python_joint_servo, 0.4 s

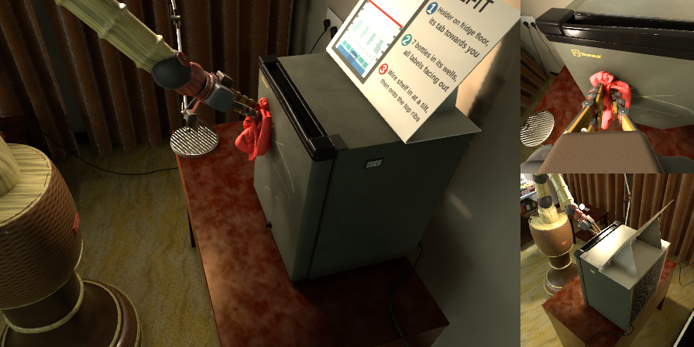R joints 5 11 14 110 -84 -21 65, 722 33 1154, 71 29 -65, 38 -92 1, 14. Torso joints 266. Base. Camera 561 -840 1780, 15 71 -69, 98 -17 5
arm.servo_j([0.094, 0.194, 0.250, 1.923, -1.474, -0.362, 1.135])
arm.gripper.move(0.014)
torso.move(0.266)
base.move(0.000, 0.000, 0.000)

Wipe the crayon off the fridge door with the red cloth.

arm.servo_j([-0.007, 0.163, 0.305, 1.913, -1.315, -0.303, 1.042])
arm.gripper.move(0.008)
